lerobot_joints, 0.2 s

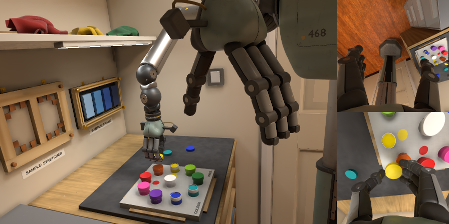R joints 13 98 -54 111 -48 -7 76, 288 -537 959, 0 0 -100, 88 48 0, 37, tips 0 -26 145, 23 23 146, 0 28 147, -23 23 146. L joints 125 6 -110 96 -71 33 -90, 486 -24 1264, 0 0 -100, 0 -100 0, 126, tips 0 76 145, 23 -74 147, 0 -74 147, -23 -74 147. Torso joints 920. Base. Camera 724 174 1357, -56 -79 -27, -80 60 -9
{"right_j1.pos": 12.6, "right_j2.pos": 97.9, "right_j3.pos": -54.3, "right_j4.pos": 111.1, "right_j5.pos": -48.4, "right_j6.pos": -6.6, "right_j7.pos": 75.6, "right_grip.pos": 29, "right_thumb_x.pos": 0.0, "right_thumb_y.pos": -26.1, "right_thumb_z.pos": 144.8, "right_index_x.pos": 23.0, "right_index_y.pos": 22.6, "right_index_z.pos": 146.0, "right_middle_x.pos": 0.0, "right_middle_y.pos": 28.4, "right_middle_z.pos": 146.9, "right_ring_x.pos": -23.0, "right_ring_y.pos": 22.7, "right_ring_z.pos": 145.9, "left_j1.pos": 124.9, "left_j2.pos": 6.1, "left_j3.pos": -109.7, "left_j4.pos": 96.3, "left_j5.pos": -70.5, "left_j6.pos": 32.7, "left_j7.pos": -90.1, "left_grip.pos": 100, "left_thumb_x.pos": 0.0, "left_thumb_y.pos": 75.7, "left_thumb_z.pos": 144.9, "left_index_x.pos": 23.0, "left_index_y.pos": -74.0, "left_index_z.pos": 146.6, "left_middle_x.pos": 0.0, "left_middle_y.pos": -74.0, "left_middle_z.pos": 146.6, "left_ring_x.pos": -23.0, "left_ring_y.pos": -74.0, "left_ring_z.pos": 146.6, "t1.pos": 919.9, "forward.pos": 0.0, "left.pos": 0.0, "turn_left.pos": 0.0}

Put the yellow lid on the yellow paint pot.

{"right_j1.pos": 11.5, "right_j2.pos": 100.9, "right_j3.pos": -56.0, "right_j4.pos": 118.5, "right_j5.pos": -45.3, "right_j6.pos": -9.0, "right_j7.pos": 71.1, "right_grip.pos": 18, "right_thumb_x.pos": 0.0, "right_thumb_y.pos": -24.1, "right_thumb_z.pos": 143.7, "right_index_x.pos": 23.0, "right_index_y.pos": 22.5, "right_index_z.pos": 146.0, "right_middle_x.pos": 0.0, "right_middle_y.pos": 23.4, "right_middle_z.pos": 146.0, "right_ring_x.pos": -23.0, "right_ring_y.pos": 23.0, "right_ring_z.pos": 146.0, "left_j1.pos": 124.8, "left_j2.pos": 6.0, "left_j3.pos": -109.7, "left_j4.pos": 96.3, "left_j5.pos": -70.5, "left_j6.pos": 32.7, "left_j7.pos": -90.1, "left_grip.pos": 100, "left_thumb_x.pos": 0.0, "left_thumb_y.pos": 75.7, "left_thumb_z.pos": 144.9, "left_index_x.pos": 23.0, "left_index_y.pos": -74.0, "left_index_z.pos": 146.6, "left_middle_x.pos": 0.0, "left_middle_y.pos": -74.0, "left_middle_z.pos": 146.6, "left_ring_x.pos": -23.0, "left_ring_y.pos": -74.0, "left_ring_z.pos": 146.6, "t1.pos": 919.9, "forward.pos": 0.0, "left.pos": 0.0, "turn_left.pos": 0.0}
